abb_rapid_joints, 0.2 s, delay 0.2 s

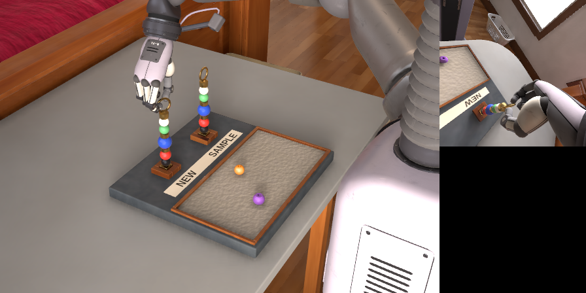R joints 119 41 49 67 148 78 90, 538 -201 163, 2 -13 -99, -17 98 -13, 5, tips 15 27 90, 15 52 91, 6 36 62, -8 34 55. Torso joints 625. Base. Camera -45 527 713, 44 -70 -57, -84 -54 1
MoveAbsJ [118.6,40.6,48.8,67.2,148.1,78.3,90.4], vmax, fine, tool0;
g_MoveTo 4.5;
Set_thumb [14.6,27.2,90.3];
Set_index [15.0,52.4,91.3];
Set_middle [5.5,36.3,62.3];
Set_ring [-8.3,33.8,55.0];
Set_torso [624.8];
Set_base [0.0,0.0,0.0];

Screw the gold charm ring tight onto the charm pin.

MoveAbsJ [116.5,37.8,50.7,62.6,147.5,85.2,80.4], vmax, fine, tool0;
g_MoveTo 3.6;
Set_thumb [15.0,27.0,90.6];
Set_index [14.0,51.4,91.3];
Set_middle [5.5,36.3,62.4];
Set_ring [-8.4,34.0,54.9];
